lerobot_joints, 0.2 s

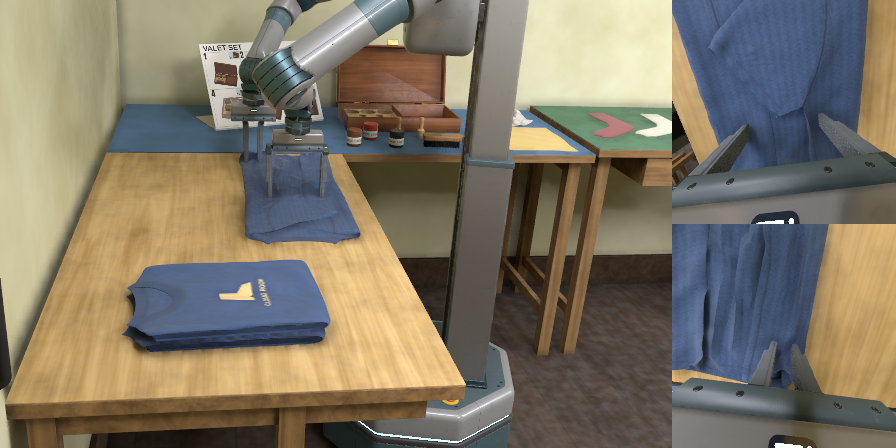R joints 76 23 -121 91 73 -55 -26, 549 -119 16, 0 1 -100, 97 25 0, 26. L joints 56 36 -106 119 47 -75 17, 380 146 16, 0 0 -100, 97 24 0, 126. Torso joints 878. Base. Camera 108 2086 710, 8 -93 -37, -99 -10 5
{"right_j1.pos": 75.8, "right_j2.pos": 22.6, "right_j3.pos": -121.1, "right_j4.pos": 91.5, "right_j5.pos": 73.0, "right_j6.pos": -54.6, "right_j7.pos": -26.3, "right_grip.pos": 21, "left_j1.pos": 56.2, "left_j2.pos": 36.1, "left_j3.pos": -105.8, "left_j4.pos": 119.1, "left_j5.pos": 46.9, "left_j6.pos": -75.3, "left_j7.pos": 16.9, "left_grip.pos": 99, "t1.pos": 878.3, "forward.pos": 0.0, "left.pos": 0.0, "turn_left.pos": 0.0}

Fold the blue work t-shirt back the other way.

{"right_j1.pos": 76.0, "right_j2.pos": 24.4, "right_j3.pos": -121.2, "right_j4.pos": 91.0, "right_j5.pos": 73.4, "right_j6.pos": -54.1, "right_j7.pos": -28.5, "right_grip.pos": 21, "left_j1.pos": 55.9, "left_j2.pos": 36.0, "left_j3.pos": -105.9, "left_j4.pos": 118.7, "left_j5.pos": 46.6, "left_j6.pos": -75.1, "left_j7.pos": 17.0, "left_grip.pos": 99, "t1.pos": 877.8, "forward.pos": 0.0, "left.pos": -0.1, "turn_left.pos": 0.0}
